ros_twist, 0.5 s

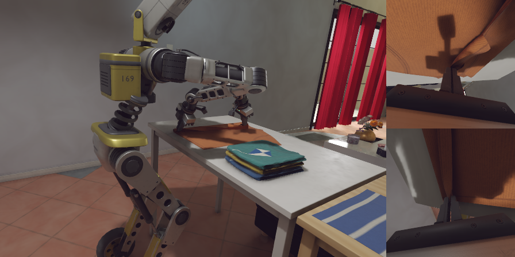R 246 49 792, 2 54 -84, -3 -84 -54, 4. L 597 -56 811, 50 19 -84, 4 97 25, 2. Base. Camera -388 -944 1130, 56 78 -28, 82 -57 6

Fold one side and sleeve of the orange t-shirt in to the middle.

right_twist: {linear: {x: 0.000, y: -0.001, z: -0.009}, angular: {x: 0.08, y: 0.00, z: 0.00}}
right_gripper: {position: 0.006}
left_twist: {linear: {x: 0.000, y: -0.008, z: -0.043}, angular: {x: 0.03, y: -0.08, z: -0.01}}
left_gripper: {position: 0.000}
cmd_vel: {linear: {x: 0.000, y: 0.000}, angular: {z: 0.000}}
